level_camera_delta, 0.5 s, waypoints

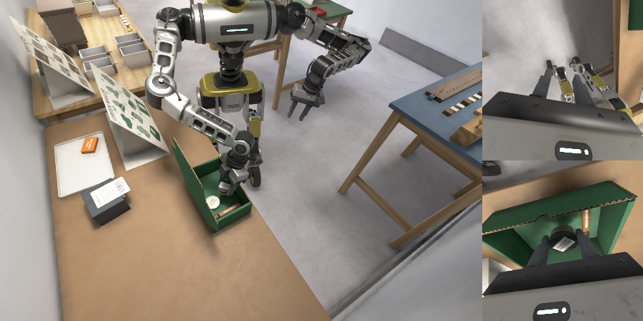R -33 725 450, -27 95 -16, 52 0 -86, 50. L 237 615 717, -23 97 -6, -97 -23 8, 41. Base. Camera 806, 2 79 62, 100 -3 0

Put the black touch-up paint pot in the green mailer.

R500562500500500500515 L500500500 B500500500
